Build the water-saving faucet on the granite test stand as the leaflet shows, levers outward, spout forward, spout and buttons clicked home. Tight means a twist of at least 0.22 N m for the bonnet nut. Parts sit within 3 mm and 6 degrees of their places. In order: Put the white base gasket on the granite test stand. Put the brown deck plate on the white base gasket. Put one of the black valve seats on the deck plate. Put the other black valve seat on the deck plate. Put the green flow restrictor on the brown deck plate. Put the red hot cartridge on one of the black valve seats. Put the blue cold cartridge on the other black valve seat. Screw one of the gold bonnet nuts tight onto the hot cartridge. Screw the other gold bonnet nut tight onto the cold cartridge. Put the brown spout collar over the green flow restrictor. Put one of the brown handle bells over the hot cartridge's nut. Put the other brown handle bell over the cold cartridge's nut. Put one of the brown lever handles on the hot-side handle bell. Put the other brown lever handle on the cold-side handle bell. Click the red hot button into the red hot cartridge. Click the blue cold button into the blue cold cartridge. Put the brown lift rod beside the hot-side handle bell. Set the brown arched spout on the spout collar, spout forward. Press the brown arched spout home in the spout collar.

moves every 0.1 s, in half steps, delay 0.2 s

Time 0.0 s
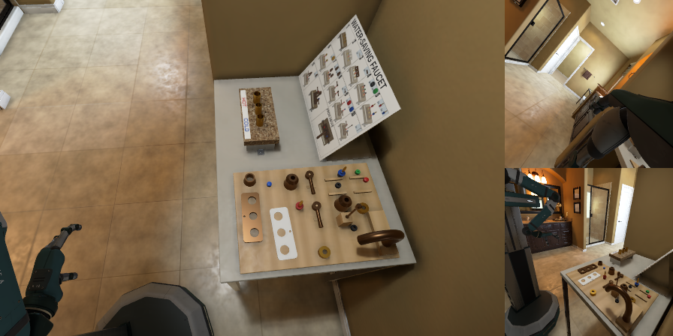C561 R394664278493588547498452588096t515488623i521606624m504606625e397567289

hold
Rm500498500
Ri498500500m500481499
Ri496500500m500456485
Ri495500500m501445462
Rm502459456
Ri498500500
Rm501496487
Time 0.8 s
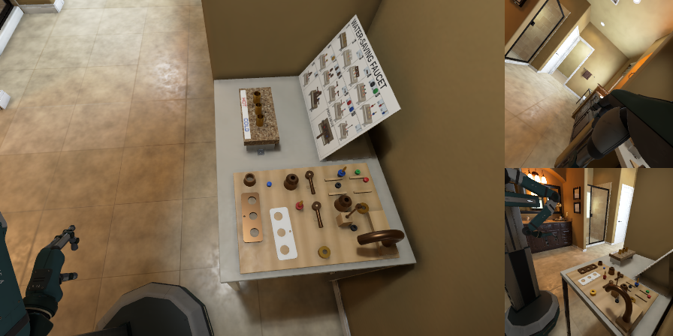C561 R394664278493588547498452588076t515488623i517605624m505553600e397567289

Rm501498493
Rt500501500i499499500m500500495
R489500511497496501500t500511501i499489501
R470500531495490502500t500514501
R448498552490484502500t500515501i500486501
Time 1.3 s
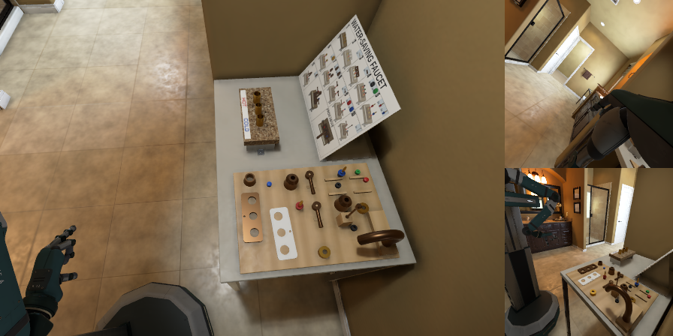C561 R393664278493588547498453588070t515489623i515604624m506543575e397567289

R430498570486482503500t500513500i500487500
R421498580483482504500t500513500i500487500
R416498582483484504500t500502500i500499500
R414500581484484502500t500512500i501490500m500500498
R413502583484486502500t500503500i500496500m501500500
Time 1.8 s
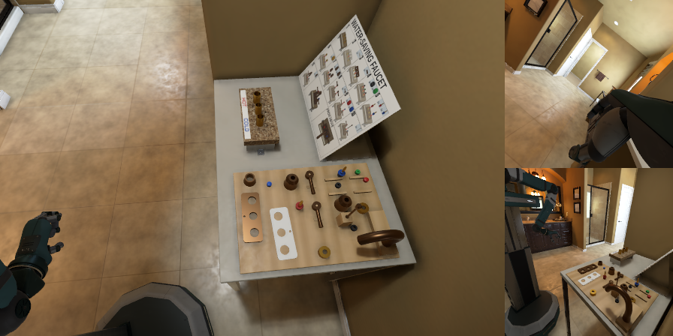C561 R378664294485592536487462591038t515511624i515582625m506544574e385552291

R413502583482488501500t500503500
R414502581482490501500t500507499i500492499m500499500
R415504579483492499500t499500500i500501500m499500500
R414506581483494499500t500499500i500502500
R414504581483494499500
